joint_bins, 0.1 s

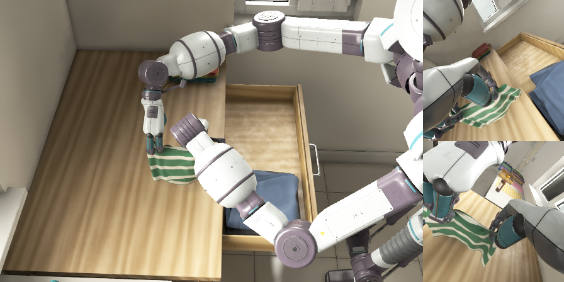R joints 94 32 -76 66 108 -67 -60, 844 -112 308, 1 3 -100, 9 100 3, 0, tips 23 52 151, 31 72 154, 5 71 153. L joints 70 14 -44 87 72 -86 -43, 703 -99 307, 0 -3 -100, 7 100 -3, 0, tips 24 -53 151, 31 -71 155, 6 -68 153. Torso joints 495. Base. Camera 682 1061 1618, -1 -67 -74, -100 1 1

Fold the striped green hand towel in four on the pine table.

128 133 128 136 128 128 131 0 128 128 128 128 128 128 128 128 128 127 128 127 133 127 127 133 0 128 128 128 128 128 128 128 128 128 128 128 128 128
